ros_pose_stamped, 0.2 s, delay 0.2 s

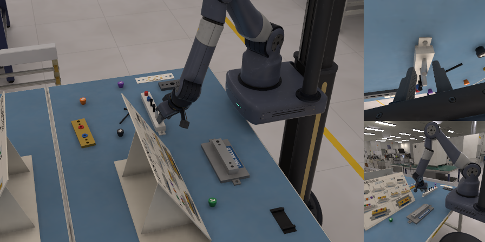R 446 58 864, 21 -54 -81, 93 37 0, 30. Base. Camera 830 1494 1910, -24 -78 -58, -96 29 1
pose: {position: {x: 0.4463, y: 0.0577, z: 0.8638}, orientation: {x: 0.534, y: 0.788, z: -0.172, w: 0.252}}
gripper: {position: 0.0300}
base: {forward: 0.0000, left: 0.0000, turn_left: 0.000}

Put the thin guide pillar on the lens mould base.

pose: {position: {x: 0.4474, y: 0.0557, z: 0.8597}, orientation: {x: 0.534, y: 0.789, z: -0.171, w: 0.253}}
base: {forward: 0.0000, left: -0.0001, turn_left: -0.001}
